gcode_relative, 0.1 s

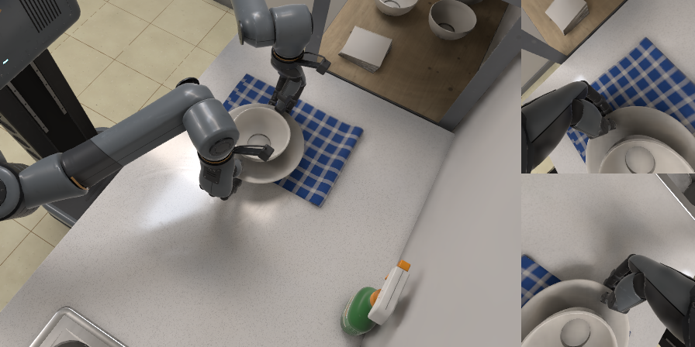R 623 5 61, -2 63 -77, 4 -77 -63, 0, tips 17 38 123, 24 53 125, 6 55 123, -13 52 121. L 623 187 62, 0 -63 -78, -4 -77 63, 0, tips 16 -38 123, 24 -54 124, 6 -54 124, -13 -52 121. Camera 836 -314 848, -20 39 -90, 86 51 4

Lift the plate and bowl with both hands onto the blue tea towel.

T1 G91 G1 X5.2 Y18.3 Z-2.3 A0.0 B0.0 C0.0 S0.2
T2 G91 G1 X5.2 Y18.3 Z-2.1
